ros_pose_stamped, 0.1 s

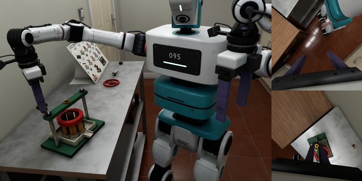R 537 -339 228, 0 0 -100, -28 -96 0, 16. L 295 266 303, 0 0 -100, -98 18 0, 94. Base. Camera 837 409 641, -66 -59 -46, -64 77 -7
right_pose: {position: {x: 0.5369, y: -0.3385, z: 0.2275}, orientation: {x: 0.990, y: -0.141, z: -0.002, w: 0.002}}
right_gripper: {position: 0.0164}
left_pose: {position: {x: 0.2953, y: 0.2658, z: 0.3032}, orientation: {x: -0.641, y: 0.768, z: 0.000, w: 0.000}}
left_gripper: {position: 0.0938}
base: {forward: 0.0000, left: 0.0000, turn_left: 0.000}

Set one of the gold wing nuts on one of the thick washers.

right_pose: {position: {x: 0.5318, y: -0.3378, z: 0.2263}, orientation: {x: 0.990, y: -0.141, z: -0.002, w: 0.000}}
right_gripper: {position: 0.0084}
left_pose: {position: {x: 0.2952, y: 0.2659, z: 0.3033}, orientation: {x: -0.641, y: 0.768, z: 0.000, w: 0.000}}
